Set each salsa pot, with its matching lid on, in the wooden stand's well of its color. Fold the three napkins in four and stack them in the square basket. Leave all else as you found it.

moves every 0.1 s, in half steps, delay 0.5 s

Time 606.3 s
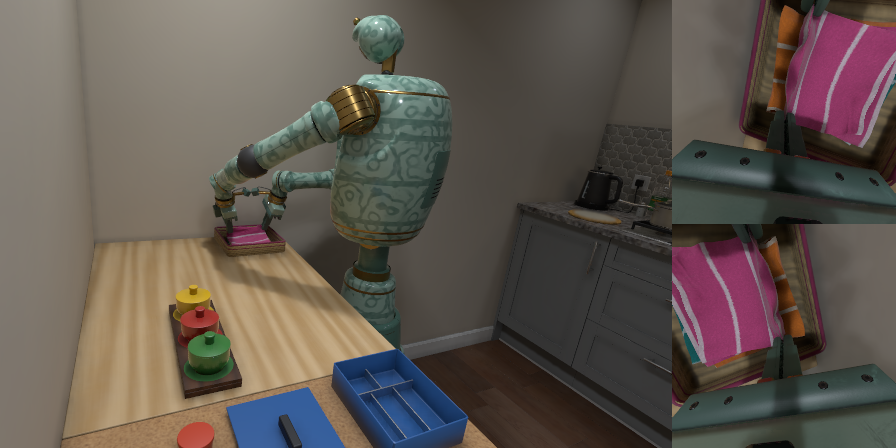C516 R442622625467593519458468585002e523563649 L411622609503592538548532418003e446543532

R500504502502500500500 L500502502
R499508504 L499506504502498502500
R499508504502500502500 L501508504
R499508504502500502500 L500508502502500502500
L500504502
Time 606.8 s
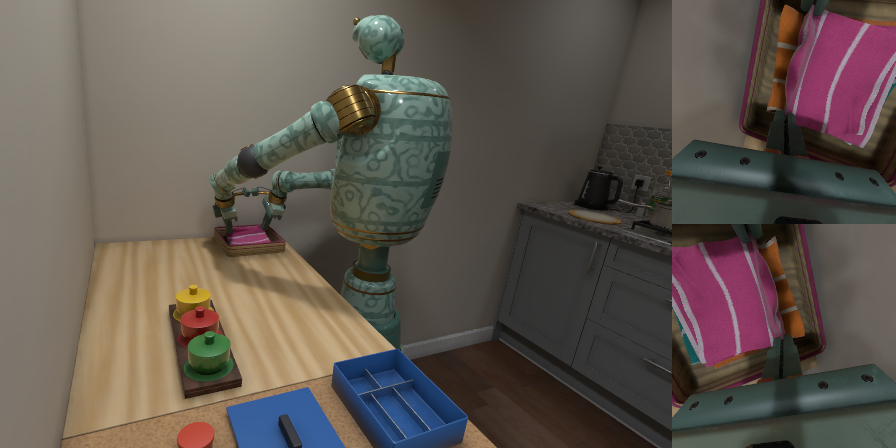C516 R441622625467593519458468585002e523563649 L411622609503592538548532418003e446543533

L500502502502500500500
hold
hold
hold
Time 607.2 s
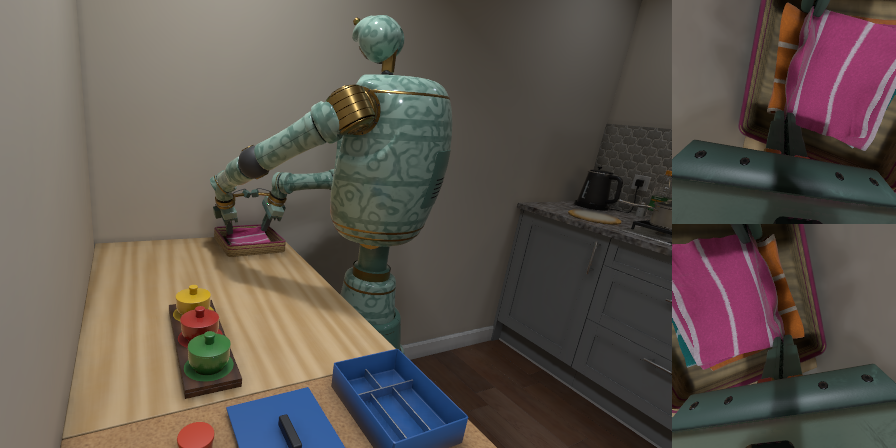C516 R441623626467592520459467585002e523563648 L411623610502592539548533419003e447543533

R502498502500500500510 L500498500500500500504
R499498504502500500508 L500498502500500500507
R497498506 L497498506
R497498506502500500504 L497498508502500500507
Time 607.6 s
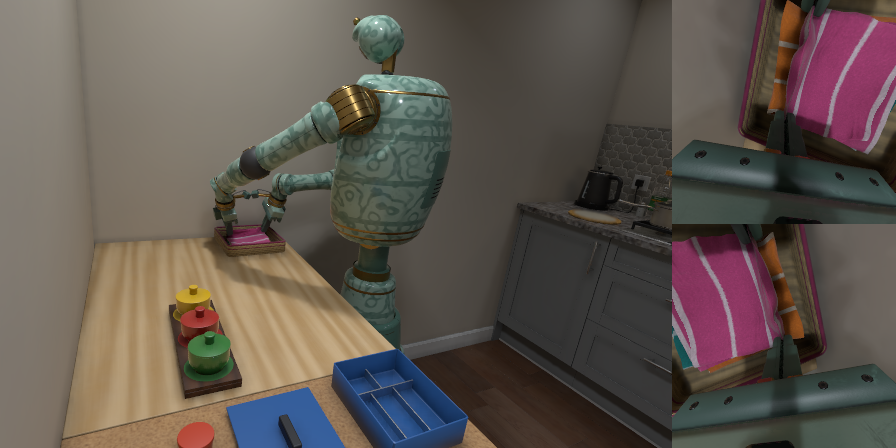C516 R441624626466592520459466585002e523563648 L411624610502592540548534419003e447544534

R499500508 L497498508
R499500508500500502510 L497498506500500500505
R497498508 L497498508
R497498506502500500500 L499498508502500502500
R499498504 L499498504
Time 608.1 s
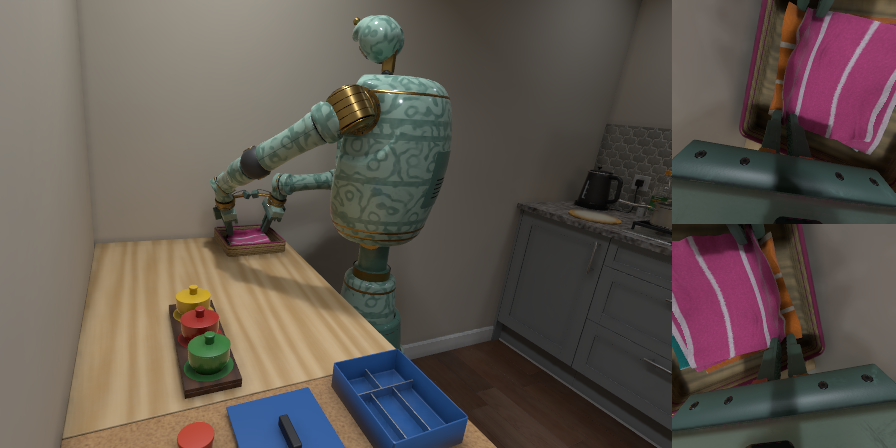C516 R441624627466592521459465584010e523563649 L410624611502592540548534419010e448544535

R500498502 L500500500500500500500
hold
R500500500500500500503 L500498502500500500503
hold
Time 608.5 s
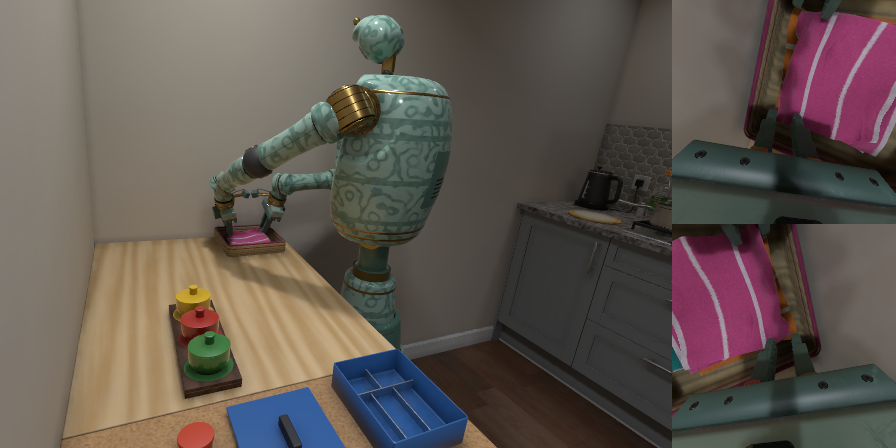C516 R440624628465591521459465584022e523563649 L410624612502591540548535419022e449543538

hold
hold
hold
R502490500 L502492500
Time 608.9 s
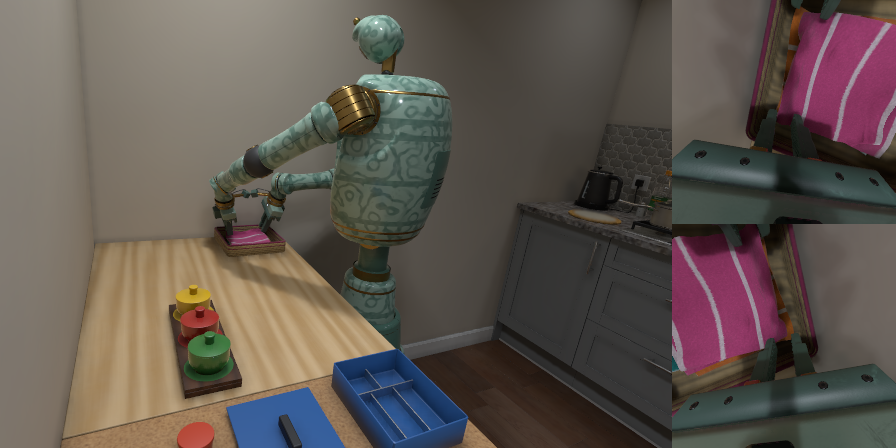C516 R440624629465591522459464584022e523563649 L409624613501591541547535419022e449543539

R502480500500502502500 L500482500
R500472500 L500472498
R500466500 L500466498
R500464500498500500500 L500464498e479480478
R503464496498500500504 L503464496498500500505
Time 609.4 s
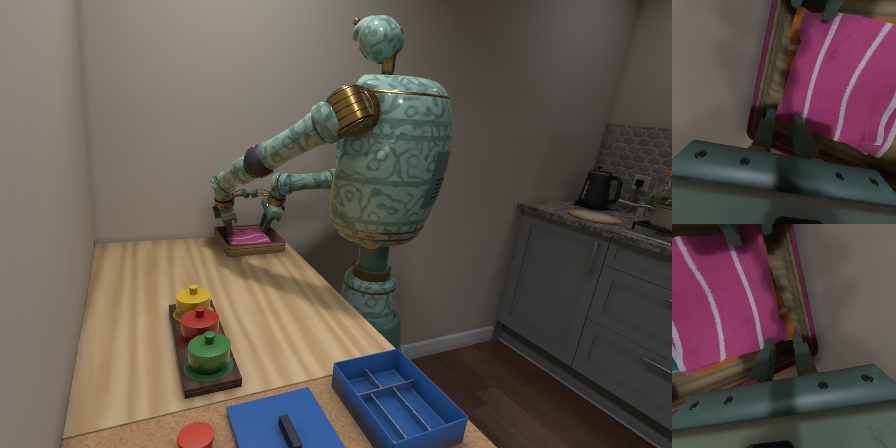C516 R440624629466591522459464584025e523563649 L409624613501591541547535419025e449543539

R506468489494500497500 L506468487494502497500
R511472480491498494505 L510470479493502495507
R512472476491498494500 L512472478491502494500
R512472478491500494505 L510472477489502494505
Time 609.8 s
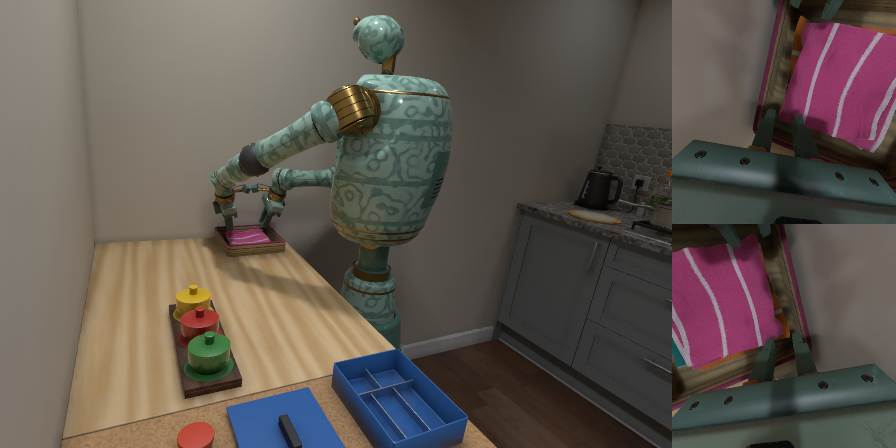C516 R440618629465591522460464584025e523562650 L409618613501591541547535419025e446542535

R510472477491500494500 L512472476489502494500
R510472475491498494504 L512472476489502494504
R510474475491498494500 L512474478491502494500
R510476479491500494500 L510476479491500494500
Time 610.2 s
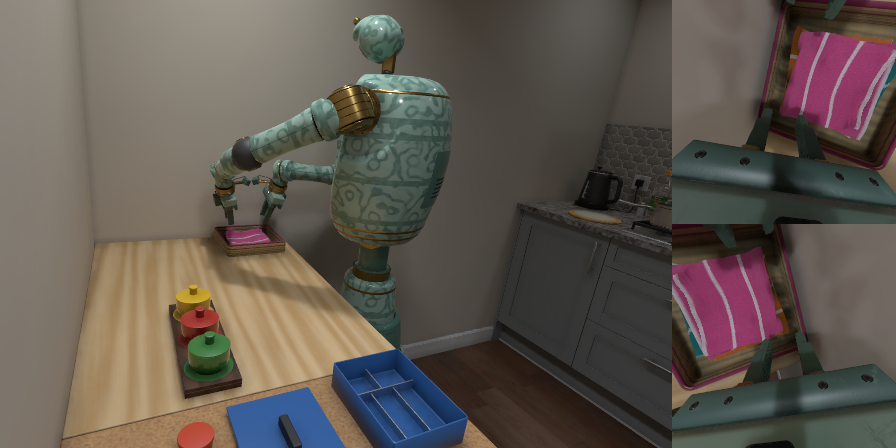C516 R441611627467593518459469586033e523562651 L411611611503593538548532418033e442537530

R509482485493500495500 L507480485492500497500
R506488491 L506488491496502497500
R503494496498500500500 L503494494
hold
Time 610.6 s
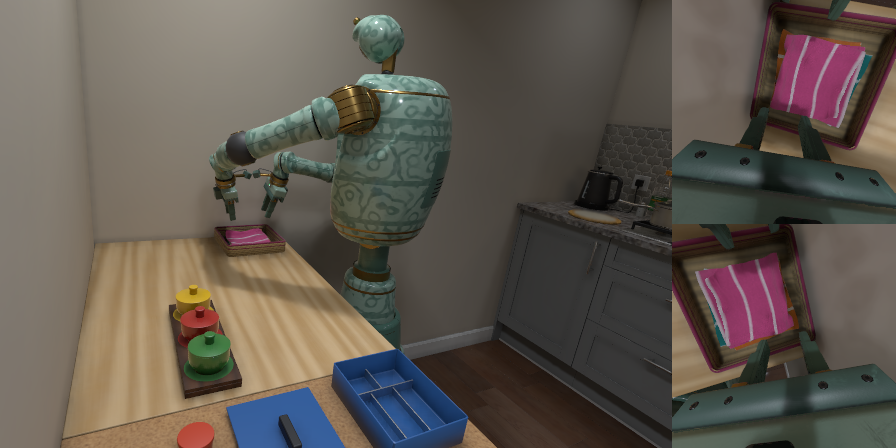C516 R443605622470595511457476587042e523562650 L413605605507595530548523415042e439533526

hold
hold
R505496493498500500503 L506494487498498500503
R510492488498500500505 L513490472496494499505
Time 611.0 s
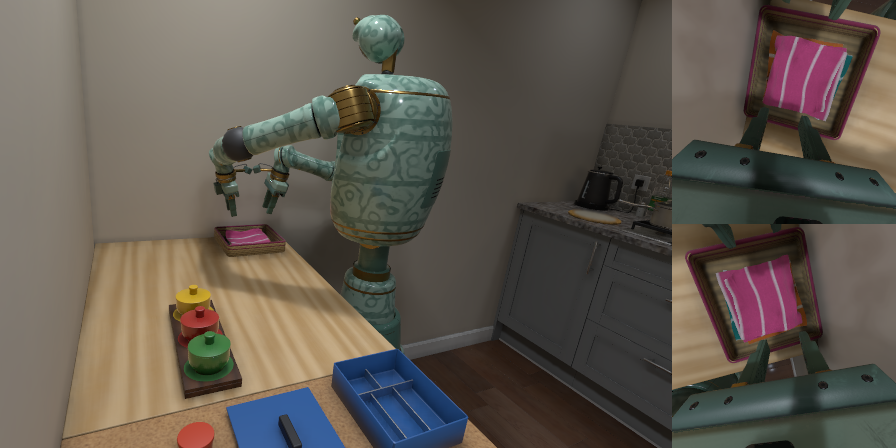C516 R445601618473596506456482588042e522562650 L414602602509596526548518414042e437531524

R513488480498500500500 L520486455496492499500
R516486476496500497503 L524482443496492499503
R516486474496500497500 L524482439494492499500
R516484474496500499500 L524482439494490499500e492478438
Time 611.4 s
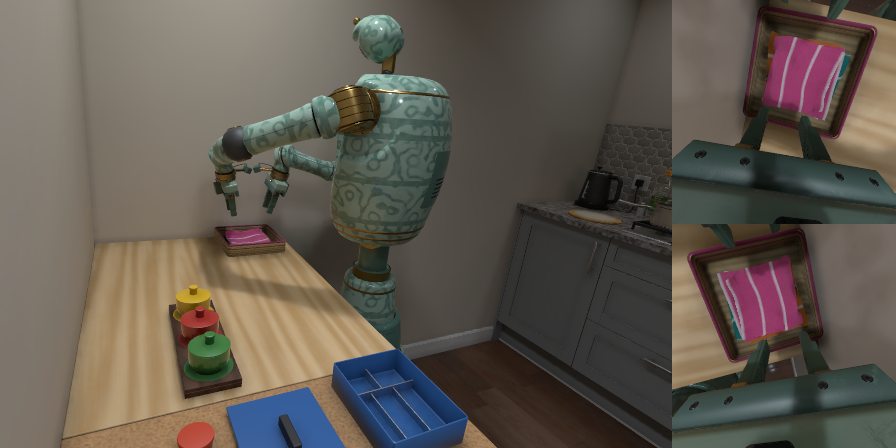C516 R445601618473596505456483588044e522562650 L415601602510596525548518414042e437531524

R516484474496500499500 L526482439494490497500e493476442
R516484474496500499505 L526480439494490497505
R516486474496500497500 L524482439494492499500
R518486475494500497500 L524482439494492499500
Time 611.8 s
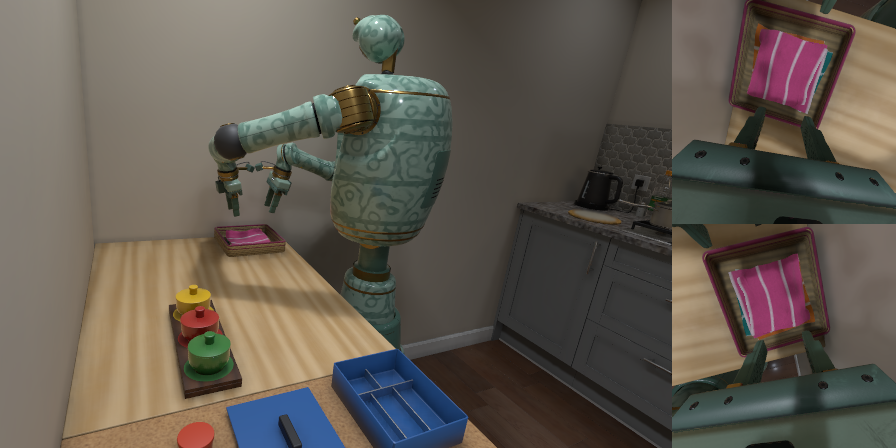C516 R448598614474597503456485589050e522562649 L419598591509597523553515416050e435529513

R516484476 L524482439494490497500
R516484476496500499505 L526482439494490497504
R516484474494500499500 L526480439494490499500
R516486474 L524480439494490499503
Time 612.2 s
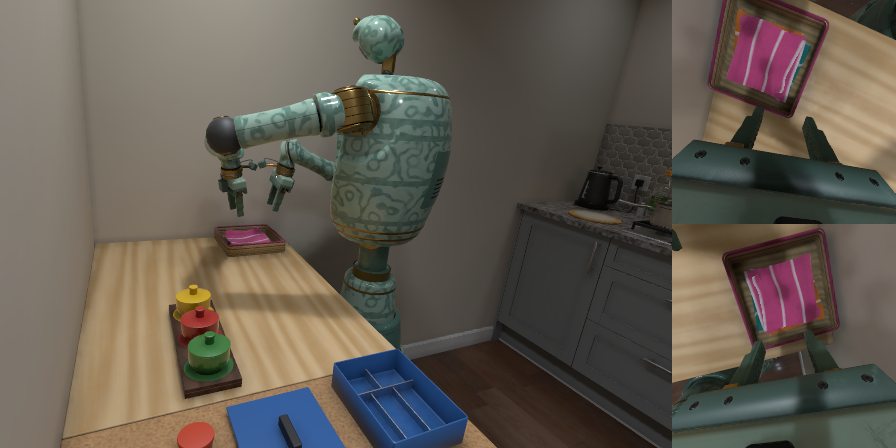C516 R451595608475597500456488589055e522563647 L424594578508598520559512420055e434524500

R516486474496500497500 L524482439494492499500
R516484476496500497504 L524482439494492499500
R518484477496500497500 L524482439494490499500
R518486475496500499503 L524482441492490497505
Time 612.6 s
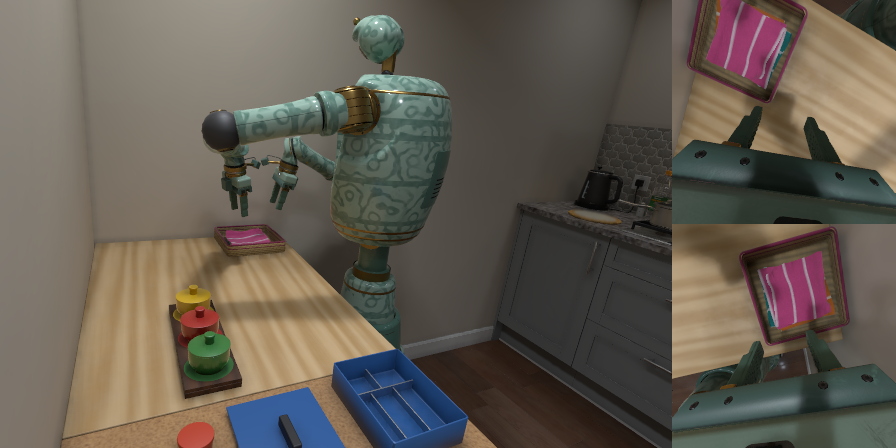C516 R455592603476597497456492589060e522564646 L430590565507598517565508425059e435520488

R516484474494500499500 L526482441492490497500
R516484476 L526482441494490499500
R516486476496500497500 L524482443494492499500
R514488478496500497503 L521484449496492499500
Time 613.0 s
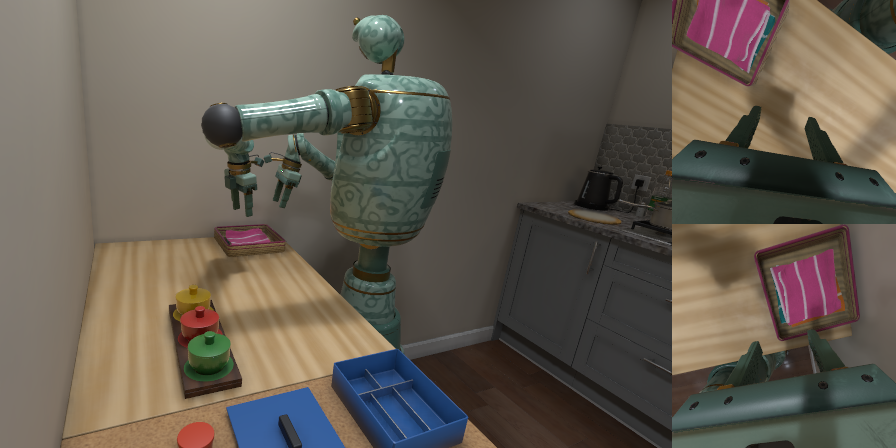C516 R458589598477597494456495589064e521564644 L435586552506599514570505429062e439516476

R511490484 L516488462496494499500
R508492491498500500500 L510492475496496499503
R503496496 L506496489
hold
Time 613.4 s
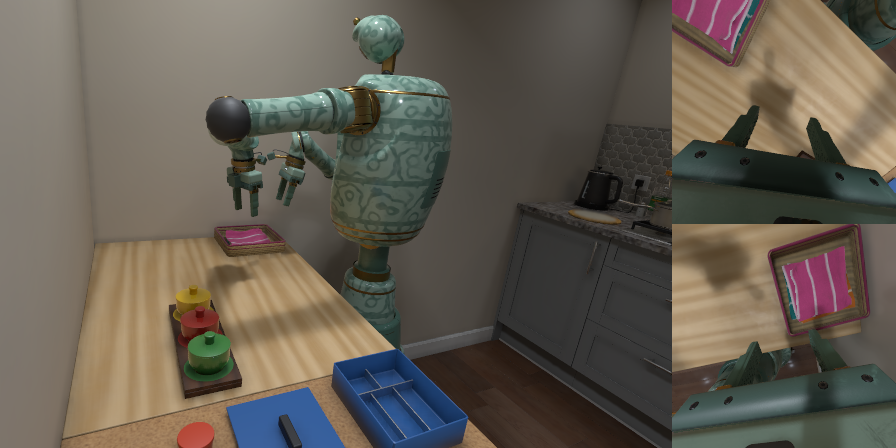C516 R462585592478597491456498590067e520564643 L440582539506599510576502435067e444512465

L500500500
hold
R502500500
hold
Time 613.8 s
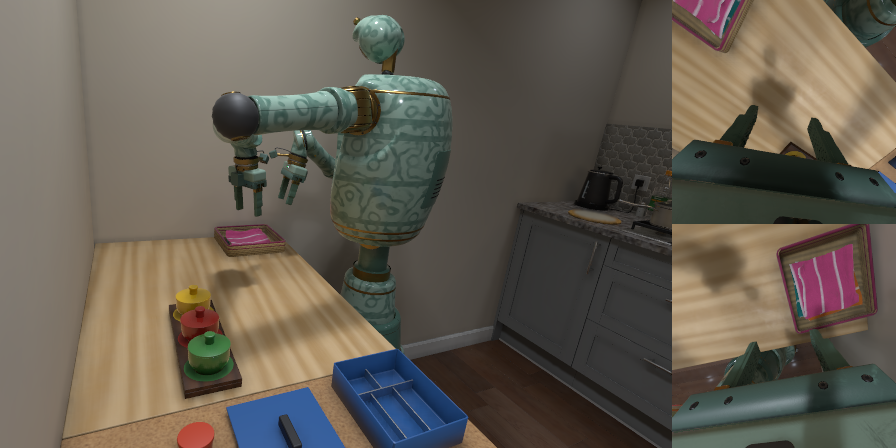C516 R464584589478597490456500590070e519563643 L443580532506599508578500438070e449510458

hold
hold
hold
hold
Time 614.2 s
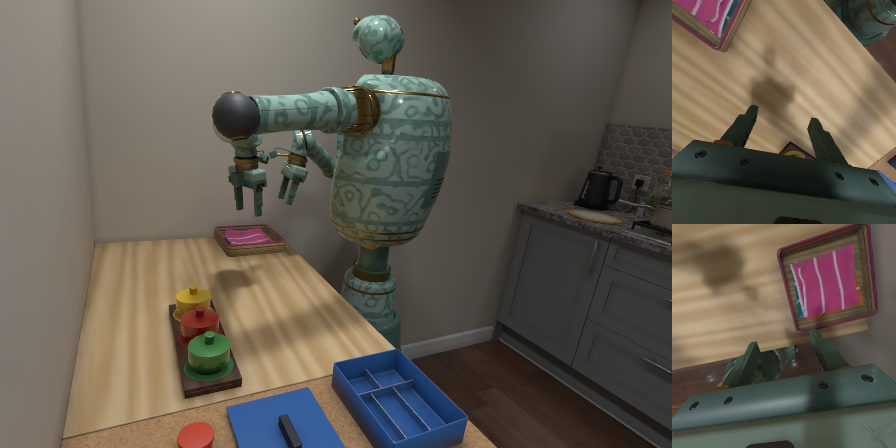C516 R464584589479597489456500590070e519563643 L444580532506599508578500438070e450510458

hold
hold
hold
hold
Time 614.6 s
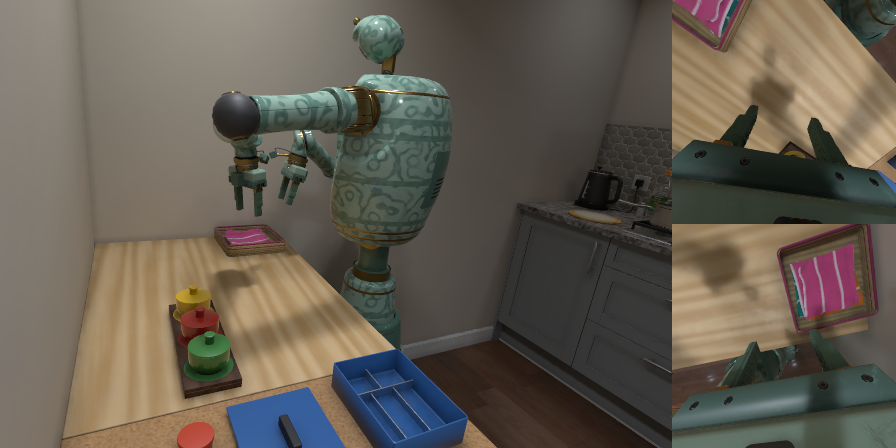C516 R464584589479597489456500590070e519563643 L443580532506599508578500438070e450510458

hold
hold
hold
hold
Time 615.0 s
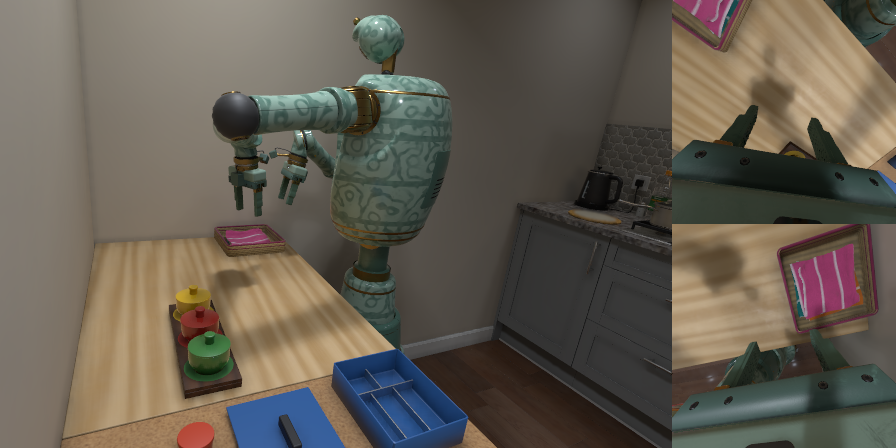C516 R464584589479597489456500590070e519563643 L443580532506599508578500438070e450510458

done
